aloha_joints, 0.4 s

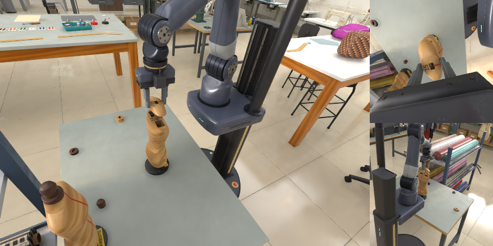R joints -18 16 101 0 63 -73, 400 112 1089, 0 0 -100, -100 -2 0, 46. Torso joints 580. Base. Camera 576 607 1448, -40 -65 -65, -89 45 9
[-0.319, 0.282, 1.766, -0.003, 1.094, -1.272, 0.42, 0.580, 0.000, 0.000, 0.000]

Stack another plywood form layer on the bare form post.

[-0.320, 0.301, 1.781, -0.003, 1.060, -1.271, 0.39, 0.580, 0.000, 0.000, 0.000]
